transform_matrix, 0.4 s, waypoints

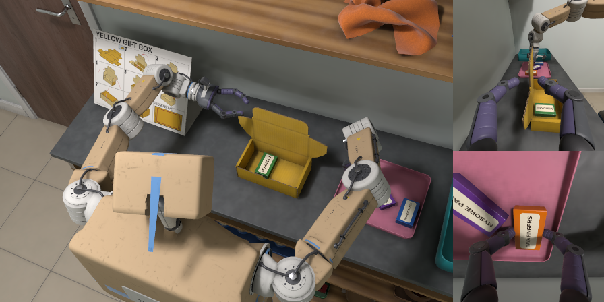R 553 -328 28, 13 -1 -99, 7 100 0, 44, tips 0 -30 146, 0 31 146. L 549 72 231, 4 -99 -14, -100 -4 0, 31, tips 0 24 146, 0 -24 147. Base. Camera -284 -388 1397, 47 31 -83, 40 -91 -11
right matrix: -0.989 0.067 0.134 0.553 0.066 0.998 -0.012 -0.328 -0.135 -0.003 -0.991 0.028; gripper: 0.044; thumb: 0.000 -0.030 0.146; index: 0.000 0.031 0.146
left matrix: 0.008 -0.999 0.044 0.549 -0.135 -0.045 -0.990 0.072 0.991 0.002 -0.135 0.231; gripper: 0.031; thumb: 0.000 0.024 0.146; index: 0.000 -0.024 0.147
base: 0.000 0.000 0.000

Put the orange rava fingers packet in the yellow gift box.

right matrix: -0.994 0.068 0.082 0.533 0.068 0.998 0.003 -0.305 -0.082 0.009 -0.997 0.079; gripper: 0.029; thumb: 0.000 -0.020 0.143; index: 0.000 0.013 0.142
left matrix: 0.008 -0.999 0.045 0.549 -0.136 -0.045 -0.990 0.072 0.991 0.002 -0.136 0.231; thumb: 0.000 0.025 0.146; index: 0.000 -0.025 0.147
